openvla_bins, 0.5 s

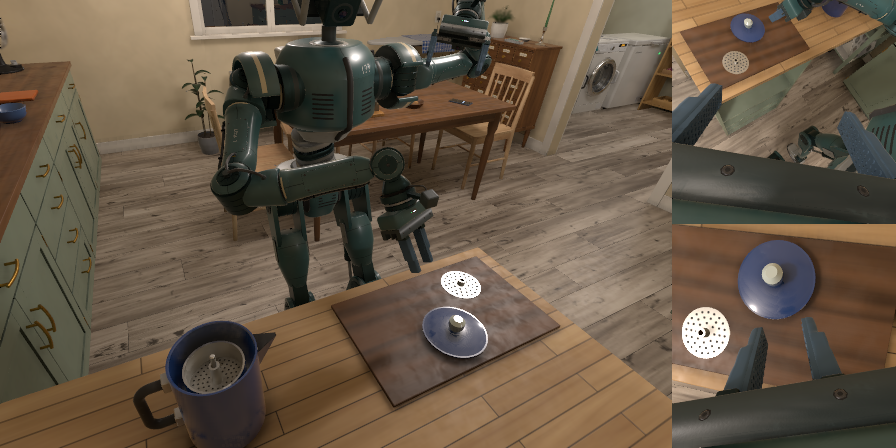R 170 75 752, 35 91 21, -68 41 -61, 34. L 288 -390 921, -29 94 -19, -95 -26 18, 110. Base. Camera 637, 3 -82 -57

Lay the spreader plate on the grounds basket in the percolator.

201 129 190 128 95 104 78 128 128 128 128 128 128 255 128 128 128
